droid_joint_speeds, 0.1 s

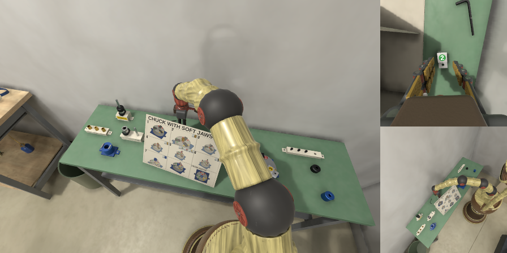R joints -32 40 26 64 0 51 -61, 639 378 84, -1 -1 -100, 100 6 -1, 48. Torso joints 319. Base. Camera 53 215 920, 57 12 -81, 21 -98 0

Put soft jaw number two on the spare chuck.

[0.00, 0.01, 0.01, 0.00, 0.00, -0.01, 0.01, 0.64, 0.000, 0.000, 0.000, 0.00]
